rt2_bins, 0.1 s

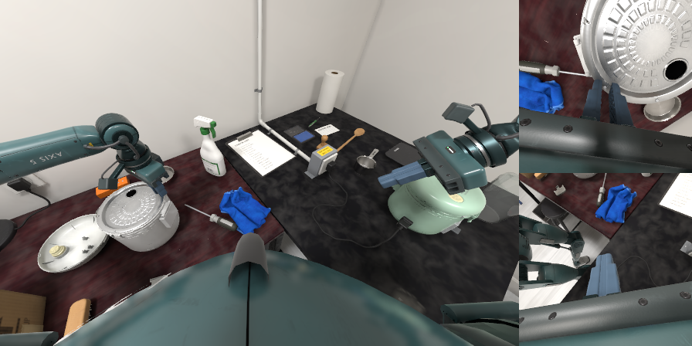R 336 -287 296, 11 70 -71, 99 -17 -1, 0. L 433 281 165, 1 0 -100, 52 85 1, 12. Base. Head -2 47. Camera 109 -4 582, 68 -3 -74, -4 -100 0

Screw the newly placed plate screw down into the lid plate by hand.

0 128 128 128 128 128 128 248 128 128 128 128 129 170 227 128 128 128 128 128
